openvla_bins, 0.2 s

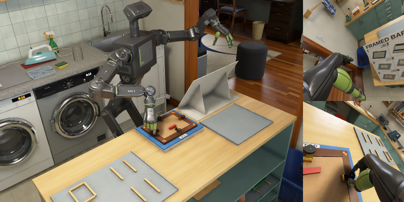R 14 168 1694, 6 86 50, 1 50 -87, 8, tips 15 30 124, 16 63 126, 6 44 64, -10 41 57, -22 40 52. L 486 -386 2053, 5 86 51, -85 -23 48, 96, tips 15 12 123, 21 -106 124, 4 -106 125, -13 -107 122, -28 -104 102. Base. Camera 1061, -6 -86 -50

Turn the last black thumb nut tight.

128 128 129 131 169 152 0 128 128 128 128 128 128 128 128 128 128 128 128 128 128 128 128 128 128 128 128 128 255 128 128 128 128 128 128 128 128 128 128 128 128 128 128 128 128 128 128
